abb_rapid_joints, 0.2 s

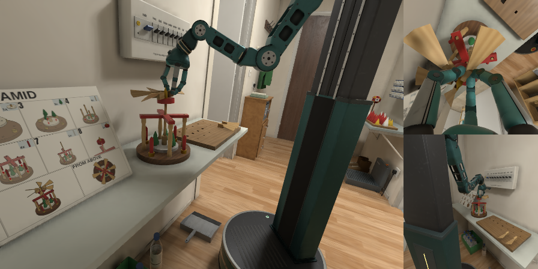R joints 10 19 95 -7 -71 -154, 562 -75 1014, 14 16 -98, -84 54 -3, 6, tips 0 -20 153, 5 3 153, -7 4 152. Torso joints 842. Base. Camera 605 722 1112, -20 -92 -32, -98 18 9
MoveAbsJ [10.5,19.0,94.6,-6.6,-71.1,-153.6], vmax, fine, tool0;
g_MoveTo 6.1;
Set_thumb [0.0,-20.2,153.3];
Set_index [5.4,3.1,152.6];
Set_middle [-6.5,3.8,152.0];
Set_torso [842.0];
Set_base [0.0,0.0,0.0];

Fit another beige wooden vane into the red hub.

MoveAbsJ [11.6,19.3,94.0,-3.3,-70.1,-157.9], vmax, fine, tool0;
g_MoveTo 0.0;
Set_thumb [0.0,-7.2,147.5];
Set_index [-9.0,-5.2,143.4];
Set_middle [5.6,-3.7,143.9];
